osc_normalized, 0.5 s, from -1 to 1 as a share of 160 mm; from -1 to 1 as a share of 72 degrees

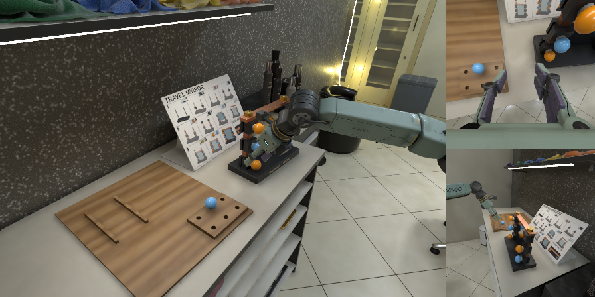R 783 -263 172, 54 -16 -83, -23 -97 4, 54. Base. Camera 445 393 625, 50 -71 -50, -81 -58 1

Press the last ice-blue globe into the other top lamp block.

[0.187, 0.386, -0.119, 0.050, 0.264, 0.033, 0.10, 0.000, 0.000, 0.000]
